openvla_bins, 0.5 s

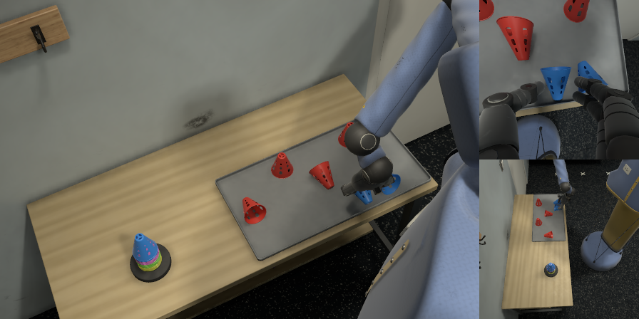R 383 79 1757, 9 21 97, 94 -35 -2, 54, tips 0 -39 176, 15 37 178, -15 37 178. Base. Camera 1570, -8 -59 -80

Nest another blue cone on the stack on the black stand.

130 148 155 128 128 128 90 128 128 128 128 128 128 128 128 128 128 128 128
